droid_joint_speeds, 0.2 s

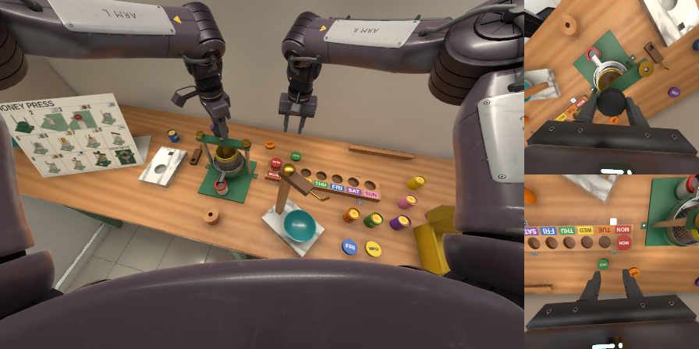R joints 112 15 -121 68 -74 28 153, 597 -132 222, 0 0 -100, 21 98 0, 39. L joints 122 14 -129 78 -66 36 91, 573 117 251, 0 0 -100, 86 51 0, 50. Torso joints 809. Base. Camera 128 -3 656, 54 -2 -84, -4 -100 0

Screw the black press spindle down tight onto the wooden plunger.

[0.01, 0.00, 0.00, 0.00, -0.01, 0.00, 0.00, 0.65, 0.03, 0.00, -0.03, 0.02, 0.03, 0.02, -2.02, 0.63, -0.004, 0.000, 0.000, 0.00]
